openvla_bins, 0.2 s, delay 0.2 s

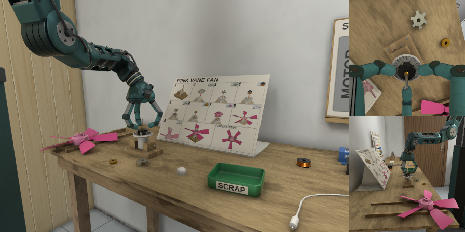R -112 42 769, 3 99 15, -99 1 13, 44, tips 0 -30 137, 26 15 137, -26 15 136. Base. Camera 1035, -3 -99 -16

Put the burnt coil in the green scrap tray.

128 128 128 128 128 128 58 128 127 128 128 129 128 128 127 128 128 128 128
